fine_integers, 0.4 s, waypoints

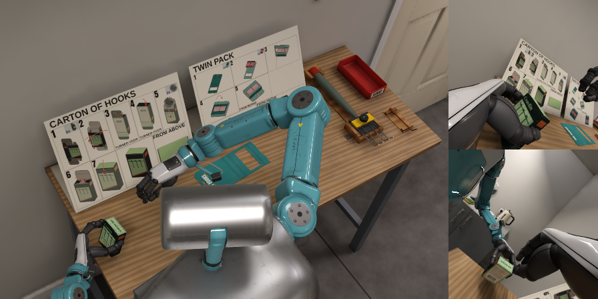R 401 -102 198, 7 52 -85, 13 84 53, 8, tips 15 35 125, 21 58 126, 4 58 125. L 423 7 92, 0 -97 -25, -100 1 -3, 58, tips 16 -10 124, 21 -83 126, 3 -83 125. Base. Camera -318 417 1567, 42 -45 -79, -65 -76 9
40149,-10245,19808,2165,29851,8478,833,1481,3492,12483,2107,5843,12558,414,5808,12509,42324,717,9152,13717,-14214,10975,5797,1593,-976,12437,2112,-8282,12572,347,-8265,12504,0,0,0

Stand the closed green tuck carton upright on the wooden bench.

39937,-10724,19901,2058,29954,8385,831,1467,3507,12482,2098,5807,12496,412,5826,12518,41853,882,7601,12414,-11825,12651,4324,1693,-4276,11837,2058,-6355,12286,349,-7002,12315,-19,17,0
